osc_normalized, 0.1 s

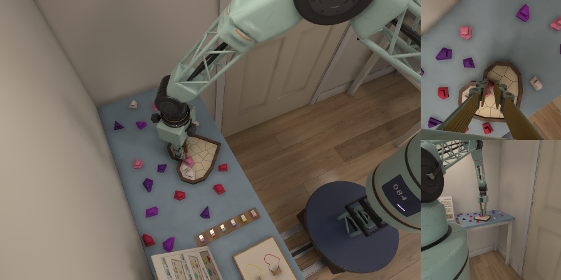R 742 -497 42, 0 0 -100, -73 -68 0, 19. Base. Camera 860 -7 986, -22 -45 -87, -90 43 1

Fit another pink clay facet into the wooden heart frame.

[0.000, -0.003, -0.001, 0.000, 0.000, 0.000, 0.67, 0.000, 0.000, 0.000]
